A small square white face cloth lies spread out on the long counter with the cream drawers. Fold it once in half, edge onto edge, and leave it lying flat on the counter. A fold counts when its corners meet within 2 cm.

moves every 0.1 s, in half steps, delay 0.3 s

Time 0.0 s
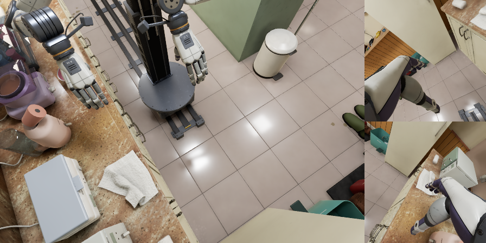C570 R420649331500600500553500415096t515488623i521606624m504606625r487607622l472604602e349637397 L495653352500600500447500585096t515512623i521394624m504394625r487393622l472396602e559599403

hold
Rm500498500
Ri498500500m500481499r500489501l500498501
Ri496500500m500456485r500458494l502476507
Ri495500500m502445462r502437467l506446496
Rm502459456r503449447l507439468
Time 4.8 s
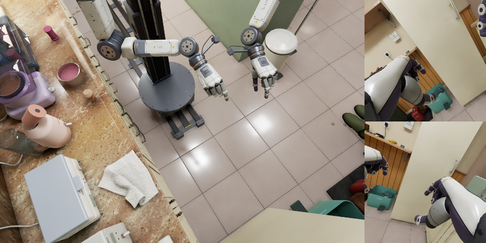C570 R532688346547581465529448419037t515511624i515583625m506544574r490540566l478539559e419668394 L573692350515581443473558576037t515489624i515417625m506456574r490460566l478461559e588613450

R537526521493502489500e533496503 L528510505
R528518518494500492500e522496491 L520508504501504498500
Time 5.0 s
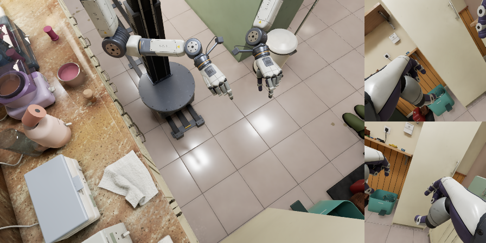C570 R538691349551577461524444421037t515511624i515583625m506544574r490540566l478539559e425668399 L578693351515580442477560577037t515489624i515417625m506456574r490460566l478461559e588613453

hold
R502502501
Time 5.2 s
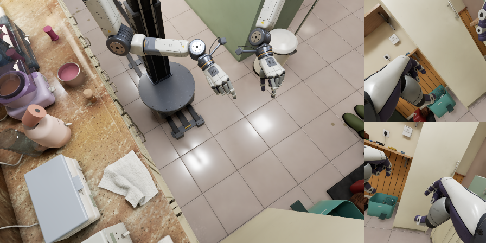C570 R542694351553574459522441422037t515511624i515583625m506544574r490540566l478539559e428668400 L581695351515580442479560577037t515489624i515417625m506456574r490460566l478461559e588614454

hold
hold
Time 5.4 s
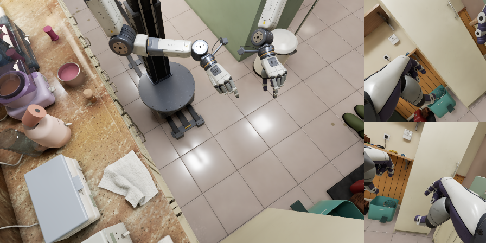C570 R544695352555572458521440423037t515511624i515583625m506544574r490540566l478539559e430668399 L583695351515580442480560577037t515489624i515417625m506456574r490460566l478461559e588614454

B500500499
B502500494
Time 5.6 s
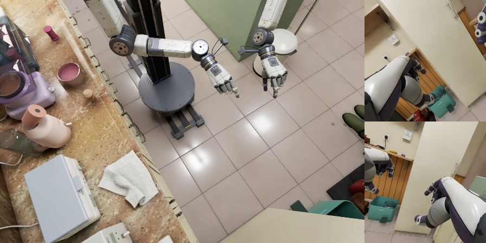C570 R544695352555572458521440423037t515511624i515583625m506544574r490540566l478539559e430668399 L583695351515580442480560577037t515489624i515417625m506456574r490460566l478461559e588614454

B504500485
B507500474
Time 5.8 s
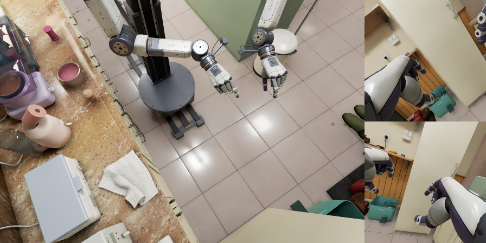C570 R544695352555572458521440423037t515511624i515583625m506544574r490540566l478539559e430668399 L582695351515580442480560577037t515489624i515417625m506456574r490460566l478461559e588614454

B509500463
B512501454
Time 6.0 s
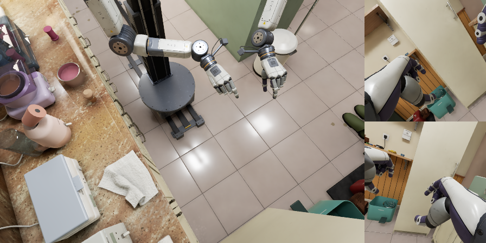C570 R542695350554572457519440423037t515511624i515583625m506544574r490540566l478539559e429668399 L581695349514580441481560578037t515489624i515417625m506456574r490460566l478461559e589614451

B515501445
B517501438
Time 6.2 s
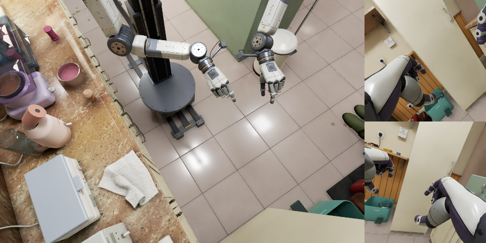C570 R538695344552572454515440422037t515511624i515583625m506544574r490540566l478539559e427668398 L576695340511580441485560579037t515489624i515417625m506456574r490460566l478461559e589614442

B519503431
B520505426
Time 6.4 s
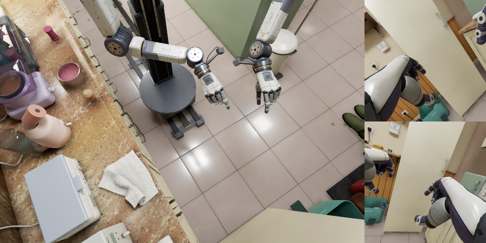C570 R530695335548572450509440421037t515511624i515583625m506544574r490540566l478539559e424668398 L568695329506580440491560579037t515489624i515417625m506456574r490460566l478461559e590614429

B522505422
B522506420
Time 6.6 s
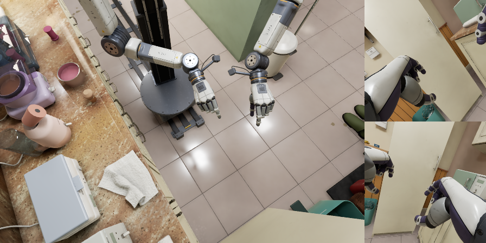C570 R520695325543572446501440420037t515511624i515583625m506544574r490540566l478539559e421668398 L557695314500580440500560580037t515489624i515417625m506456574r490460566l478461559e589614412

B521509419
B520510420
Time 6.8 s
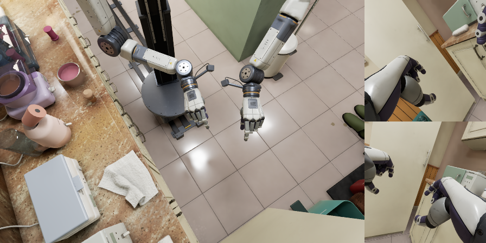C570 R508695314536573441492440421037t515511624i515583625m506544574r490540566l478539559e418668399 L544695300493580440509560579037t515489624i515417625m506456574r490460566l478461559e586614393

B520510420
B519511423
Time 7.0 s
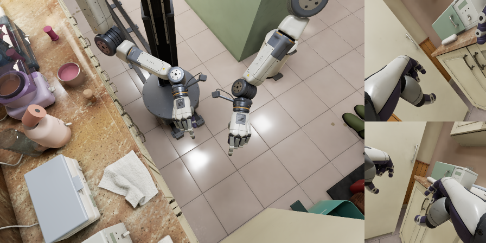C570 R498695307531573438485440422037t515511624i515583625m506544574r490540566l478539559e416668399 L532695289487580441516560578037t515489624i515417625m506456574r490460566l478461559e584614384

B517512428
B514511434
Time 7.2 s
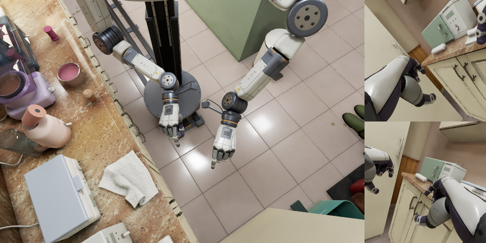C570 R481695298521573434473440425037t515511624i515583625m506544574r490540566l478539559e413668402 L512695276479580444528560575037t515489624i515417625m506456574r490460566l478461559e575614357

B512510441
B510509449
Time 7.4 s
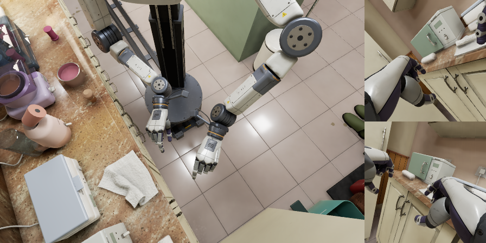C570 R467695294514573433465440428037t515511624i515583625m506544574r490540566l478539559e412668404 L496695268473580447536560572037t515489624i515417625m506456574r490460566l478461559e568614341

B508509458
B506507467
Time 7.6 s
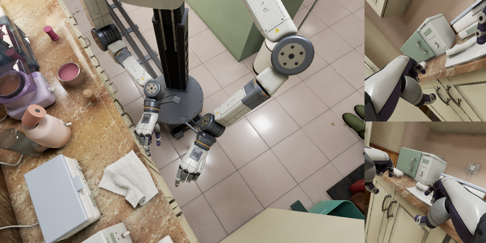C570 R457695291508573432459440432037t515511624i515583625m506544574r490540566l478539559e412668406 L483695263468580449542560568037t515489624i515417625m506456574r490460566l478461559e561614329

B504504478
B502502488
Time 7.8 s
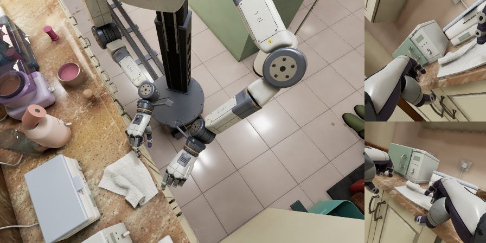C570 R449695290503573431454440435037t515511624i515583625m506544574r490540566l478539559e412668408 L473695260465580451547560565037t515489624i515417625m506456574r490460566l478461559e556614321

hold
hold
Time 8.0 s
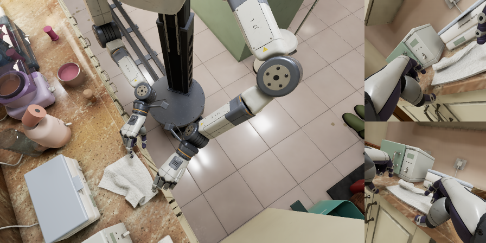C570 R445695290500573431452440436037t515511624i515583625m506544574r490540566l478539559e412668409 L468695259463580453549560563037t515489624i515417625m506456574r490460566l478461559e553614317

hold
hold
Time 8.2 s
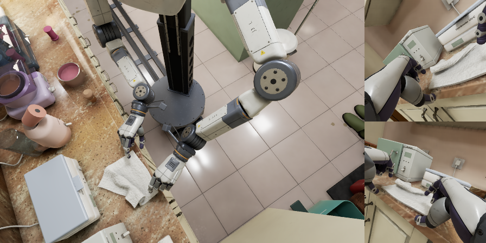C570 R444695290500573431451440437037t515511624i515583625m506544574r490540566l478539559e412668409 L466695259463580453549560563037t515489624i515417625m506456574r490460566l478461559e552614316

hold
hold
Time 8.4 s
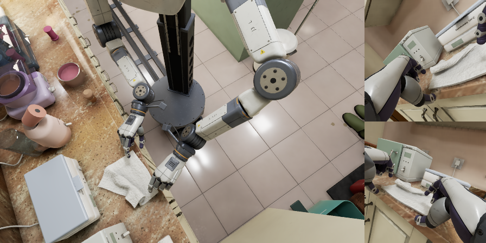C570 R444695290500572431451440437037t515511624i515583625m506544574r490540566l478539559e412668409 L467695259463580453549560563037t515489624i515417625m506456574r490460566l478461559e552614316

hold
R492524504 L492522504
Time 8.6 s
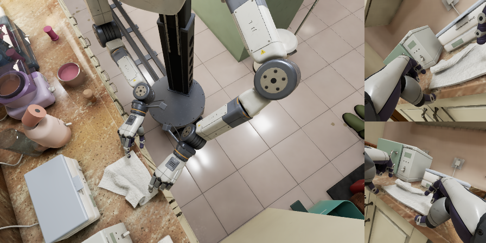C570 R444695290500573431451440437037t515511624i515583625m506544574r490540566l478539559e412668409 L467695259463580453549560563037t515489624i515417625m506456574r490460566l478461559e552614316

R487546506500502500500 L486544504
R488556504 L486556504
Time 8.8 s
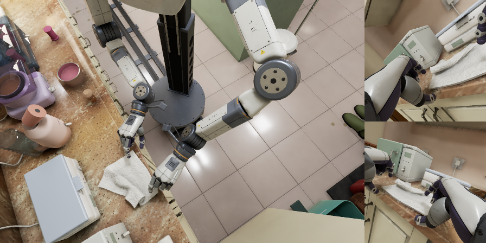C570 R444695290500572431451440437037t515511624i515583625m506544574r490540566l478539559e412668409 L467695259463580453549560563037t515489624i515417625m506456574r490460566l478461559e552614316

R496546501 L494546500
R500534500 L500534500
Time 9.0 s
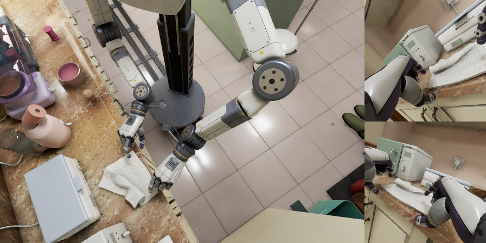C570 R443699291499572431451440437037t515511624i515583625m506544574r490540566l478539559e411668409 L466699259463580453549560563037t515489624i515417625m506456574r490460566l478461559e550617317

R502524501 L502524501498500499500e484512499
R500514500 L502516501
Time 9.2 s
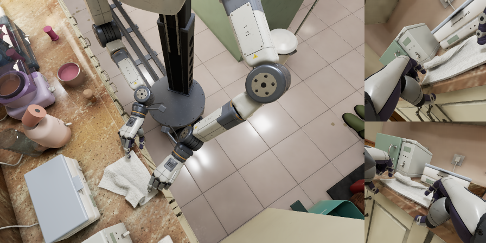C570 R442704291499572431451440437037t515511624i515583625m506544574r490540566l478539559e412668409 L465704259463580453549560563037t515489624i515417625m506456574r490460566l478461559e547620317

R500510500 L500510500
R505506504e497498495 L503506503
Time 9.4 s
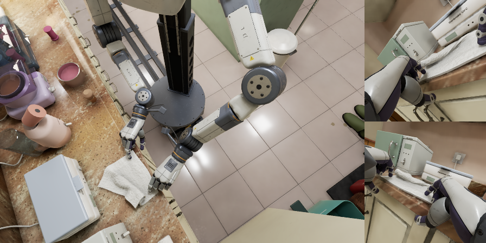C570 R442707291499572431451440437037t515511624i515583625m506544574r490540566l478539559e412668408 L465706259463580453549560563037t515489624i515417625m506456574r490460566l478461559e546622317

R513504506e496496494 L509506505
R520504511e495498496 L515504507i501502501
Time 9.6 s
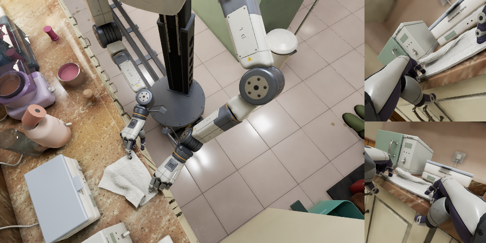C570 R442707291499572431451440437038t515511624i515584625m506544574r490540566l478539559e412668408 L465707259463580452549561562038t515489624i515416625m506456574r490460566l478461559e545622317

R525502515e499500497 L520504511
R528502518i500497500 L523502514i501505501
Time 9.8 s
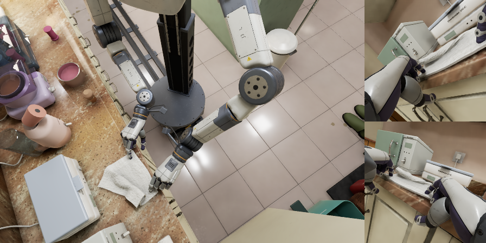C570 R443707292499572431451439437039t515511624i515585625m506544574r490540566l478539559e412667408 L465707260463580452549561562039t515489624i515414625m506456574r490460566l478461559e545622317

R526502517i500496500e503500499 L523502514i500506500
R525502515e499498496 L520502511i500507500
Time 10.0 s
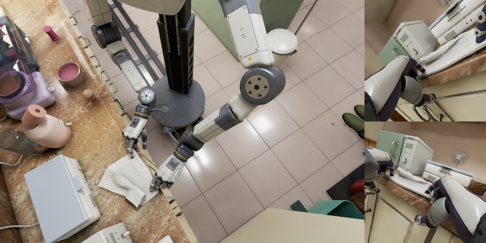C570 R445707293499572431451439437039t515511624i515586625m506544574r490540566l478539559e411667407 L467707261463580452550561562040t515489624i515413626m506456574r490460566l478461559e547622318

R518502510i500495501e496498492 L515502507i500507500
R511496506 L509498503i500507500
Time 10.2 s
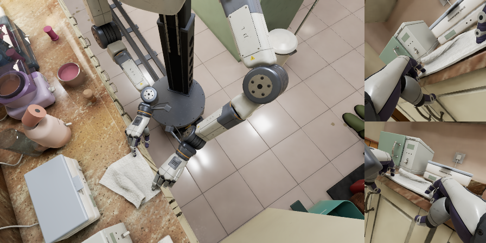C570 R448708295499572431451440437039t515510624i515586625m506544574r490540566l478539559e412667408 L469707262463579452549561562039t515489624i515414626m506456574r490460566l478461559e549621318

R504490501i500495500 L504492501
Ri500494500 L502492501
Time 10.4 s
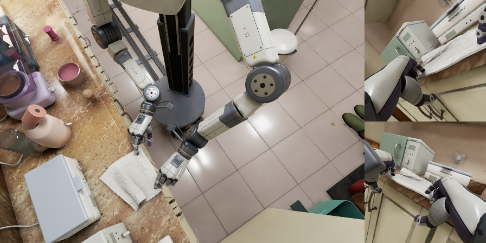C570 R450707296499572431451439438039t515510624i515585625m506544574r490540566l478539559e412667407 L470707263463579452549561562039t515489624i515415626m506456574r490460566l478461559e550621319

Li500505499
R500498500i500501500 Li500502499
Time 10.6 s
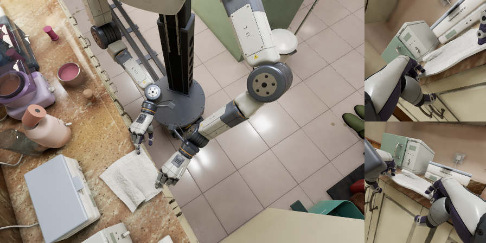C570 R451707296499572431451440437038t515510624i515583626m506544574r490540566l478539559e411667407 L471706263463580452549561562037t515489624i515418626m506456574r490460566l478461559e551620319

Ri500502500
Ri500503500 Li500499500
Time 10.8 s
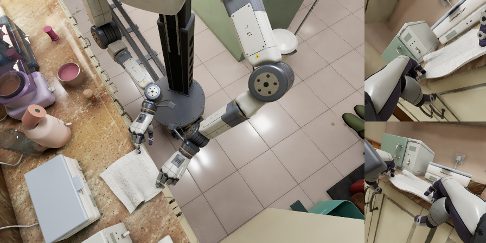C570 R450706296499572431451440437036t515510624i515580626m506544574r490540566l478539559e411667407 L471706263463580453550560563036t515489624i515420625m506456574r490460566l478461559e551620319

Li500498501
hold
